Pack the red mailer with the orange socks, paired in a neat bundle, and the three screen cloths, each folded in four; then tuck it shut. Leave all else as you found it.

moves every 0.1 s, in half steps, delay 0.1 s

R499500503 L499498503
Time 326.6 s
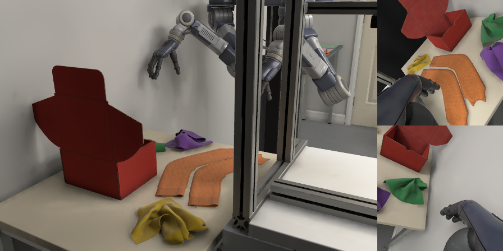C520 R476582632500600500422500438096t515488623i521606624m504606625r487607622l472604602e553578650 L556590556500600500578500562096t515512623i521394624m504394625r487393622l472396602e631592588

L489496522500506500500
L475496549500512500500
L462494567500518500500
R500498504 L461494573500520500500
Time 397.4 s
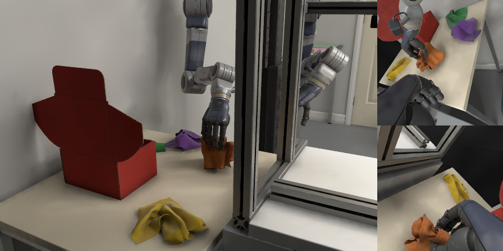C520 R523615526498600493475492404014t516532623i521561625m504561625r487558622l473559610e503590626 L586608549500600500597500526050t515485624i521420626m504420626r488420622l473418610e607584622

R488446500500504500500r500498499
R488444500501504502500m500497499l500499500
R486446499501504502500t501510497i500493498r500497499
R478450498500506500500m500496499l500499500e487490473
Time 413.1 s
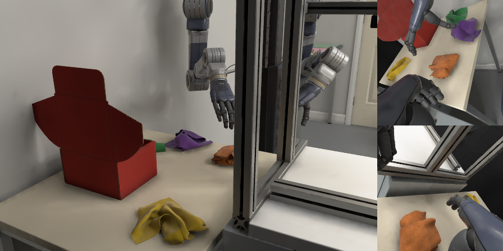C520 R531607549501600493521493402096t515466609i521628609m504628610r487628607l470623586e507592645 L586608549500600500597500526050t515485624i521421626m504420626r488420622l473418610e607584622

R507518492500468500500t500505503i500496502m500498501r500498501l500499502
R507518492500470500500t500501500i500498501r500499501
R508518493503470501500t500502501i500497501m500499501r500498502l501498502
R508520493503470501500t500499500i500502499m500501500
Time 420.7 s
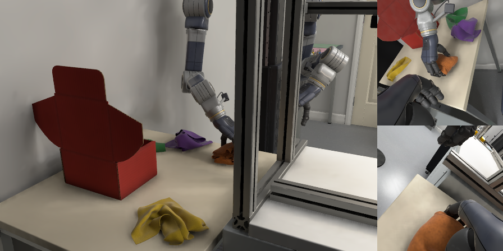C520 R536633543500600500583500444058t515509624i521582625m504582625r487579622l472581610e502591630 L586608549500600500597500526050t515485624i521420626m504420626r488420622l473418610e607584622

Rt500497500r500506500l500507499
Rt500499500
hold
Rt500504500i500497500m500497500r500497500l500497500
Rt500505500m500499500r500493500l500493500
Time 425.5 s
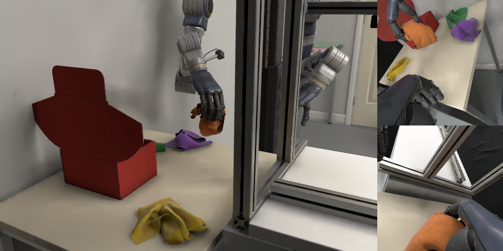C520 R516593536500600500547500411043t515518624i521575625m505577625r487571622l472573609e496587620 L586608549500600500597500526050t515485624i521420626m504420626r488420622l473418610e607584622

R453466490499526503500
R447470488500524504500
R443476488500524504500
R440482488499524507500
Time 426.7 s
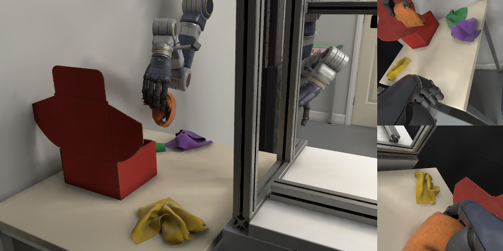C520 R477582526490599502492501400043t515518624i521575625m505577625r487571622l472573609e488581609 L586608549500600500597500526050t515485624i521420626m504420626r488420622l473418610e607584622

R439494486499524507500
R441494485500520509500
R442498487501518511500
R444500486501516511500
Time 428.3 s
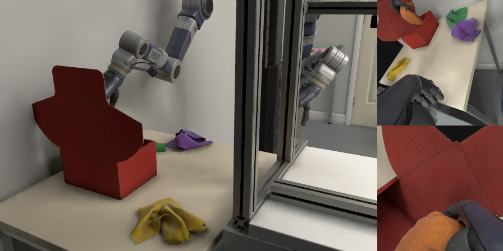C520 R434589514472595517450500414043t515518624i521575625m505577625r487571622l472573609e478569598 L586608549500600500597500526050t515485624i521421626m504420626r488420622l473418610e607584622

R493536504502500503500
R493536504
R494532501
R497520502
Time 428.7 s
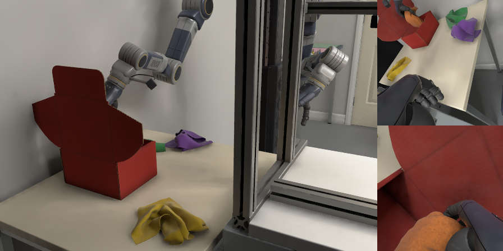C520 R432597515471594518449500414043t515518624i521575625m505577625r487571622l472573609e479571600 L586608549500600500597500526050t515485624i521420626m504420626r488420622l473418610e607584622

hold
hold
hold
hold
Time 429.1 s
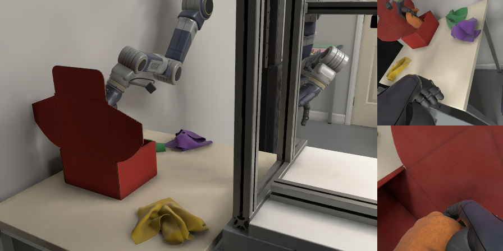C520 R432599515471594517449500414043t515518624i521575625m505577625r487571622l472573609e479572601 L586608549500600500597500526050t515485624i521420626m504420626r488420622l473418610e607584622

hold
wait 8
R497514502504500507500
R492528502508500514500
R490534503510498517500
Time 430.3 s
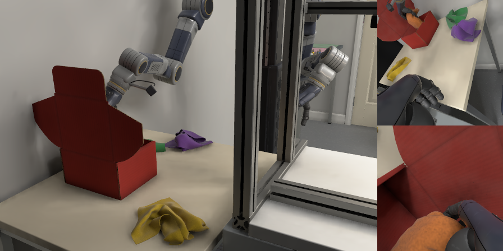C520 R431601515468593519449500414043t515518624i521575625m505577625r487571622l472573609e480572601 L586608549500600500597500526050t515485624i521420626m504420626r488420622l473418610e607584622

R489534504509500516500
R492534502509500516500
R496532500507500517500
R500528500
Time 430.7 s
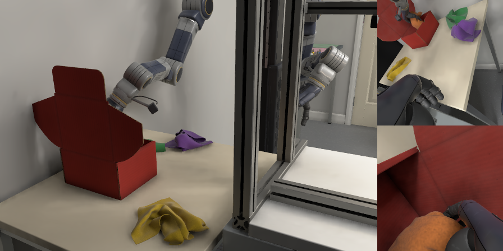C520 R428609515456586526450500414043t515518624i521575625m505577625r487571622l472573609e480572601 L586608549500600500597500526050t515485624i521420626m504420626r488420622l473418610e607584622

R505526497
R511524496500500500500
R515522494
R518520492498500497500
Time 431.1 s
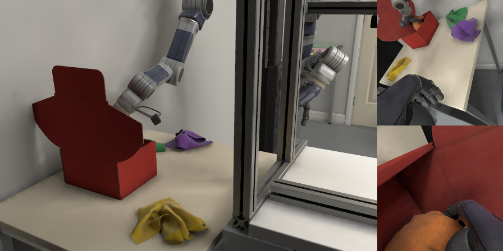C520 R430615514454585527450500414043t515518624i521575625m505577625r487571622l472573609e482572600 L586608549500600500597500526050t515485624i521421626m504420626r488420622l473418610e607584622

R521516488496500493500
R522514490495500491500
R522514490495500491500
R518514492493500488500
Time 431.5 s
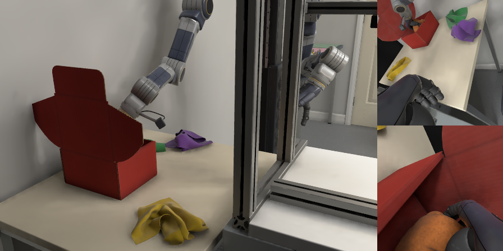C520 R434619511458588525450500414043t515518624i521575625m505577625r487571622l472573609e483572599 L586608549500600500597500526050t515485624i521421626m504420626r488420622l473418610e607584622

R515510494490500487500
R513510495489500485500
R511512496491500484500
R511512496490500483500
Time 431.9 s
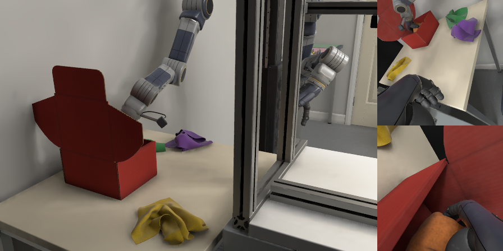C520 R438622509468593519450500414043t515518624i521575625m505577625r487571622l472573609e484573599 L586608549500600500597500526050t515485624i521420626m504420626r488420622l473418610e607584622

R510510497491500484500
R506504499493500492500
hold
hold
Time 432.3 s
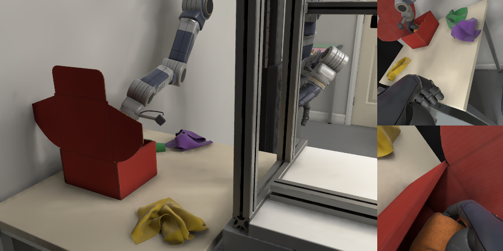C520 R440624508476596514450500414043t515518624i521575625m505577625r487571622l472573609e484573600 L586608549500600500597500526050t515485624i521420626m504420626r488420622l473418610e607584622

hold
hold
R499506503497500490500
R497512504491500480500
R497516506489500476500
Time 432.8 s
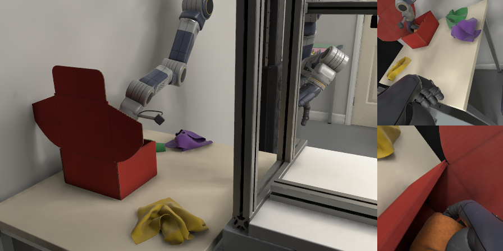C520 R440625508480597512450501414043t515518624i521575625m505577625r487571622l472573609e484573600 L586608549500600500597500526050t515485624i521420626m504420626r488420622l473418610e607584622

R497516506490500478500
R498516505490500478500
R498514505490500478500
R498508505494500485500
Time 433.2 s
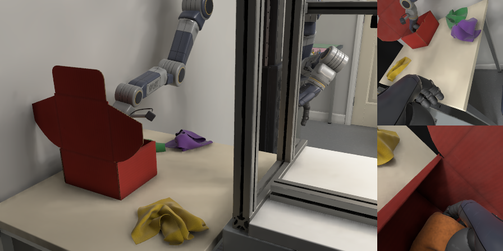C520 R440629509497600505450503414043t515518624i521575625m505577625r487571622l472573609e482574602 L586608549500600500597500526050t515485624i521420626m504420626r488420622l473418610e607584622

R499502503
hold
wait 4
Rt500497500i500503500m499503500r500504500l500503501
R502500503t500492500i500508500m499507500r500511500l500509501
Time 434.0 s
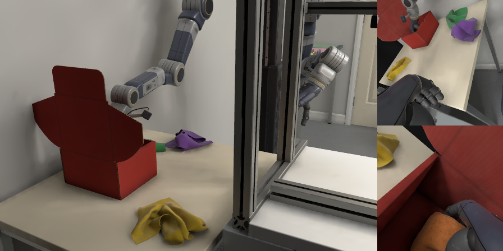C520 R440630509502600503450504413043t515518624i521575625m505576625r487571622l472573609e482574602 L586608549500600500597500526050t515485624i521421626m504420626r488420622l473418610e607584622

Rt500489500i500511500m500510500r500514500l501512500
Rm500508500r500512500l501512499
hold
hold
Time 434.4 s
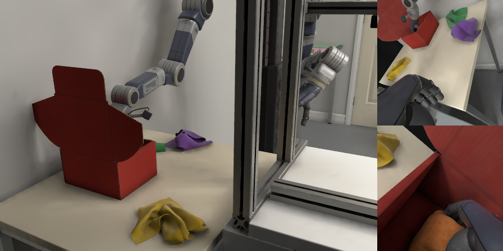C520 R440630509502600503450504413062t515508624i521586625m504586625r487585622l473586610e482574603 L586608549500600500597500526050t515485624i521420626m504420626r488420622l473418610e607584622

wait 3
Rt500497500i500503500m500503500r500503500l500503499
hold
Ri500503500
hold
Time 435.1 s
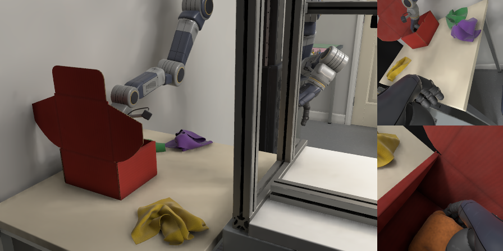C520 R440630509502600503450504413069t515505624i521589625m504589625r487590622l473592608e482574602 L586608549500600500597500526050t515485624i521420626m504420626r488420622l473418610e607584622

hold
hold
Rt500497500i500502500m500503500r500503500l500502499
Rt500496500i500503500r500504500l500503499
R501500502
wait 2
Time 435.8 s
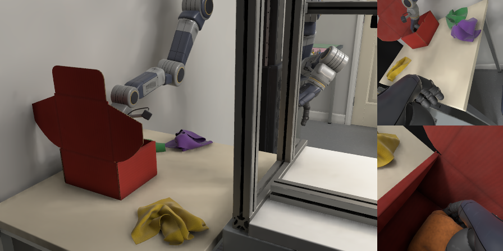C520 R440630509502600503450504413077t515501624i521593625m504593625r487594622l473594607e482574602 L586608549500600500597500526050t515485624i521420626m504420626r488420622l473418610e607584622

hold
Rt500497500i500503500m500503500r500502500l500502499
Rm500504500r500503500
hold
Rl499502499
Rt500497500i500503500m500502500r500503500l499504498
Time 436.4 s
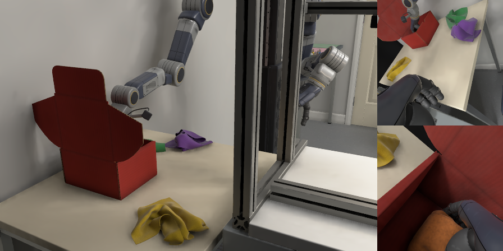C520 R440630509502600503450504413085t515497624i521597625m504597625r487597622l473595607e482574602 L586608549500600500597500526050t515485624i521420626m504420626r488420622l473418610e607584622

Rm500503500
hold
Ri500501500
Rt500497500i500503500m500503500r500503500l499505497
Ri500503500r500504500l499506497
R502500503
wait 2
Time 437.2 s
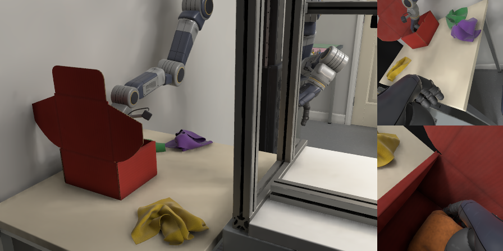C520 R440630509502600503450504413095t514492624i521602625m504602625r487603622l472599605e482574603 L586608549500600500597500526050t515485624i521420626m504420626r488420622l473418610e607584622

hold
Rt501498499i500502499m500503500r500502500l500504498
Rt501497499i500503499m500504500r500503500
hold
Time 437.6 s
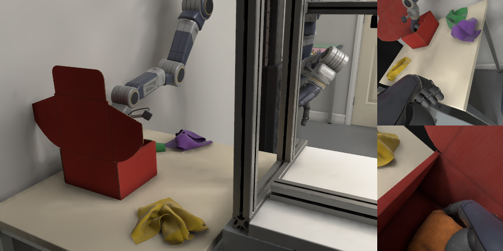C520 R440630509502600503450504413096t515491624i521602625m504602625r487604622l472600604e482574603 L586608549500600500597500526050t515485624i521420626m504420626r488420622l473418610e607584622

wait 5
Rt500498500i500501500m500502500r501501499l500502499
Rt500497499i500503499m500503499r501503498l500503498
hold
hold
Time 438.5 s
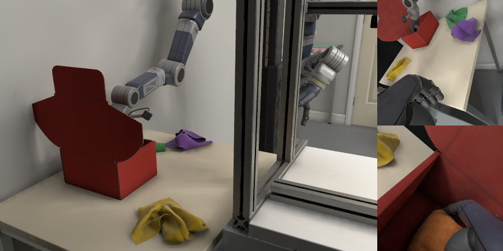C520 R440630509502600503450504413096t515487623i522607624m503607625r488607621l472605602e482574603 L586608549500600500597500526050t515485624i521421626m504420626r488420622l473418610e607584622

hold
hold
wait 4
R499490503498500501500
R498482501
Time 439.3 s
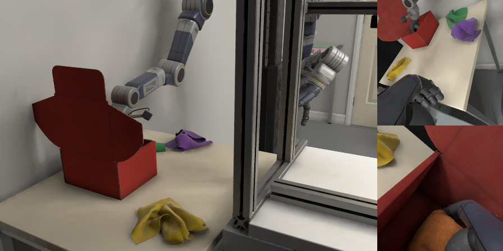C520 R440630509502600503450503413096t515486622i521606624m503608624r488609620l472605602e482574603 L586608549500600500597500526050t515485624i521421626m504420626r488420622l473418610e607584622

R498478501497500502500
R498478501
R498480501498500501500
R497478499498500501500
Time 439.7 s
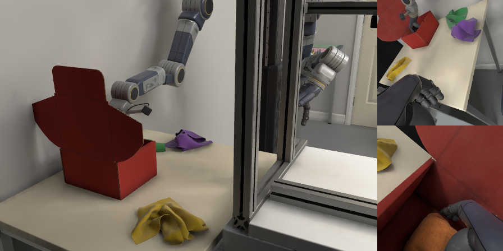C520 R439626509501600501450501413096t515486622i521606624m503608624r488609620l472605602e482575604 L586608549500600500597500526050t515485624i521420626m504420626r488420622l473418610e607584622

R501470502
R503464505
R503462505
R503460505
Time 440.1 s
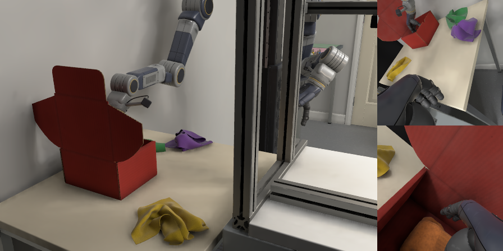C520 R439619509500600500450500413096t515486622i521606624m503608624r488609620l472605602e482575604 L586608549500600500597500526050t515485624i521420626m504420626r488420622l473418610e607584622

R503460505
R503464505
R502476503
hold
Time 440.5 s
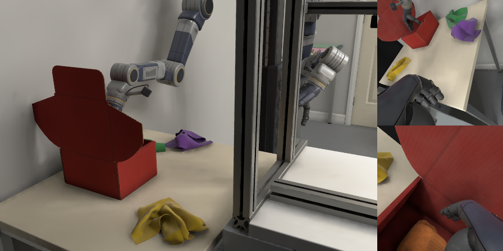C520 R440612510500600500450500413096t515486622i521606624m503609624r488609620l472605602e481575604 L586608549500600500597500526050t515485624i521420626m504420626r488420622l473418610e607584622

hold
hold
R506470506t500502501i500499500r500495502l500498502
R509442511t500505501i500496501m501498500r500493502l500496502 L499498503
R511434519t500503501m501497501r500499501l500497502 L496498505
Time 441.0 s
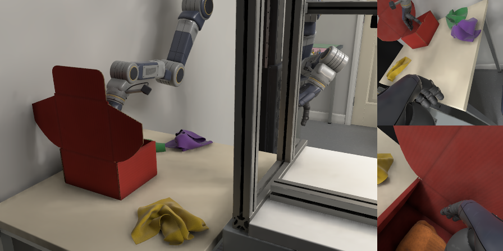C520 R440609510500600500450501413096t515486622i521605624m503609624r488608621l472605602e481575604 L586608549500600500597500526050t515485624i521420626m504420626r488420622l473418610e607584622

R514444524t500507502i500497500m500491501r500495500l500496502 L489498509i500501500m500501500r500502500l500502500
R520458535500492500500t500507501i500500499m500490501l500495503e496510518 L476496514500502500500t500495500i500503500m500502500
R527470544500482500500t500507501i500497499m500491500r500492500 L462496519500504500500t500498501m500503500r500503500
R534478552500480500500t500506500i500497498m500495500 L454494524500506500500t500496500l500501500
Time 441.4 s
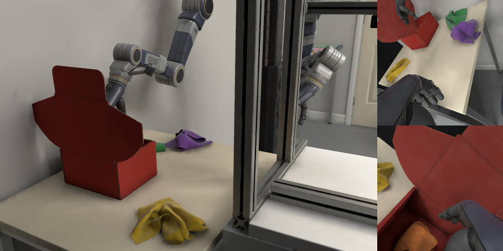C520 R443597515500600500452500412089t515493624i521596627m504600625r488601622l472599605e481576606 L583607550500600500597500525048t515485624i521422626m504421626r488421622l473419610e608583624

R537484557500480500500t499506500i500496498m500495500r499492500l500495502 L448494527500506500500t500499500i500502500m500502500r500502500l500501500
R539488561502478499500t499506500i500495499m500495500r499495500l500496502 L448494527498506501500l500502500
R539490561502478499500t500506500i500496500m500491500r500493500l500494502 L448494527498506501500r500502500l500502500
R538490559500478500500t500506500i500495500m500495500r500495500l500493502 L450494526500506500500t500495499i500503499m500502499l500502500
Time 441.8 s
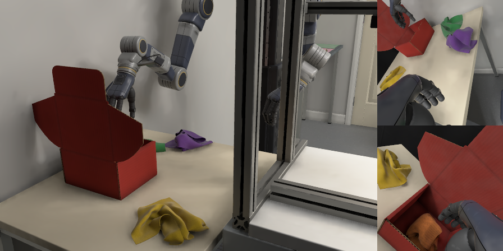C520 R450593527499600500466500406076t515501624i521591625m504593625r487593622l472594607e484581614 L572606555500600500598500521042t515481624i521424626m504424626r488423622l473421610e613581627

R538494559502478499500t500505500i500495500m500495500r500495500l500493501 L452496525501506502500t500499500i500502500m500502500r500502500
R537498562502480499500t500505500i500495500m500495500r500495500 L457496522t500497500i500503500l500502500
R535500565502482499500t500505500i500495500m500495500r500495500l500496500 L463498521500504500500t500502500i500499500m500499500
R536504567503482498500t500505500m500495500r500495500l500498500 L467500519500504500500t500501500i500499500m500501500
